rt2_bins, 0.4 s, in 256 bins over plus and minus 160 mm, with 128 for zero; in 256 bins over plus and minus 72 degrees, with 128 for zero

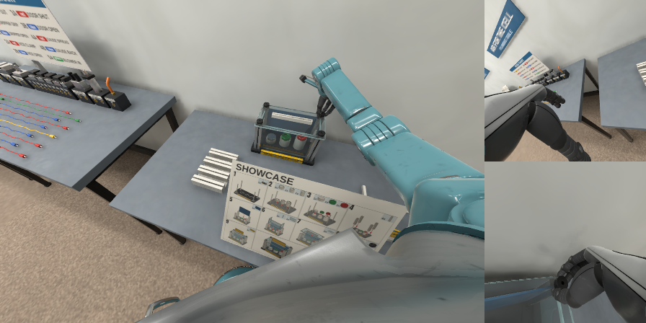R 576 -562 961, 0 1 -100, 15 -99 0, 20, tips 15 29 124, 25 64 125, 6 64 125. L 424 377 1212, 0 0 -100, -100 0 0, 96, tips 15 12 123, 21 -106 124, 4 -106 125. Base. Head -20 52. Camera 128 -25 1390, 58 -21 -79, -34 -94 0

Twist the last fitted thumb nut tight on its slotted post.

0 128 129 128 128 128 106 242 128 128 128 128 128 128 128 128 128 128 128 128 128 128 128 0 128 128 128 128 128 128 128 128 128 128 128 128 128 128
